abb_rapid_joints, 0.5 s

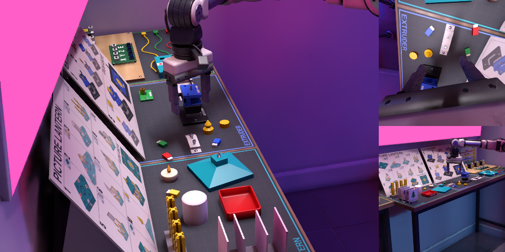R joints 33 88 -84 102 89 -96 -60, 723 157 94, 1 0 -100, 77 64 1, 78. Torso joints 589. Camera 614 1486 763, 8 -87 -48, -100 -5 -7
MoveAbsJ [32.8,87.9,-84.4,102.2,88.9,-95.7,-60.3], vmax, fine, tool0;
g_MoveTo 77.9;
Set_torso [589.3];

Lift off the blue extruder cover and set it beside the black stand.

MoveAbsJ [40.0,89.2,-82.4,104.1,90.9,-97.6,-13.1], vmax, fine, tool0;
Set_torso [586.6];
